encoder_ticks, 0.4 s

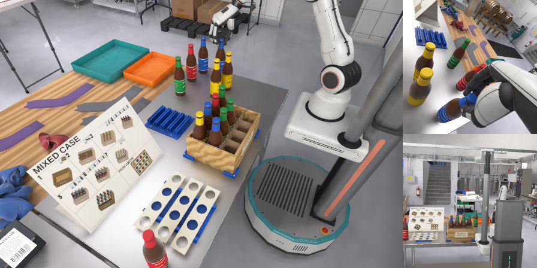R joints 30 33 77 18 77 -111, 684 -201 227, 0 0 -100, 71 70 0, 20, tips 22 47 175, 33 89 177, 8 89 177, -14 58 83, -30 58 75. Torso joints 521. Base. Camera 137 1034 859, 34 -61 -71, -88 -48 0
2385,2420,2919,2250,2924,782,20,22,47,175,33,89,177,8,89,177,-14,58,83,-30,58,75,521,0,0,2048

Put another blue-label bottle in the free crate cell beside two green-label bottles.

2385,2399,2865,2204,2997,806,5,25,73,166,31,75,173,8,76,171,-14,60,79,-30,59,72,522,0,0,2048
